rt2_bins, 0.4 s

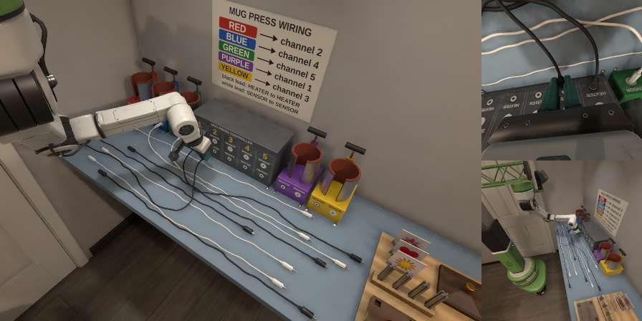R 792 26 59, 42 0 -91, 0 100 0, 14. Base. Camera 228 -443 736, 63 36 -69, 55 -83 8

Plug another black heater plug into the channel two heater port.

0 141 129 121 128 128 129 255 128 128 128
